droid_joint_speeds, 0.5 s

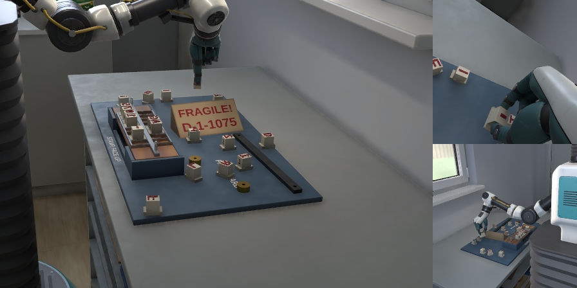R joints 42 -5 68 32 -96 -65, 577 -82 106, 0 1 -100, 24 97 1, 9, tips 15 28 124, 15 61 126, 7 44 64, -10 42 57, -22 41 52. Torso joints 412. Base. Camera 153 -1426 548, 31 86 -41, 95 -32 5

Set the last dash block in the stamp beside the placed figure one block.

[-0.65, 0.23, 1.19, -0.10, -0.05, 0.95, 1.00, 0.000, 0.000, 0.000, 0.000, 0.000, 0.000, 0.000, 0.002, -0.001, 0.000, 0.000, 0.000, -0.001, 0.002, -0.001, 0.000, 0.000, 0.000, 0.000]
